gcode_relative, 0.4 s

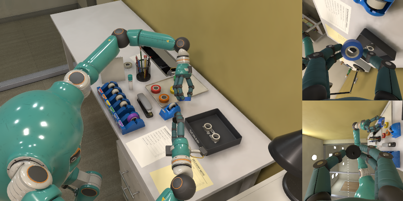R 538 10 289, -11 99 12, -3 11 -99, 31, tips 0 -24 146, 12 24 147, -12 24 147. L 566 301 143, 13 -70 -70, 61 62 -50, 46, tips 0 32 146, 12 -32 147, -12 -31 147. Base. Camera 522 -652 985, -8 73 -68, 99 11 0

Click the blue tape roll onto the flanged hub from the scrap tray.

T1 G91 G1 X0.0 Y0.0 Z0.0 A0.0 B0.0 C0.0 S16.9
T2 G91 G1 X-13.3 Y-85.7 Z52.4 A-11.5 B-16.5 C-9.4 S31.3
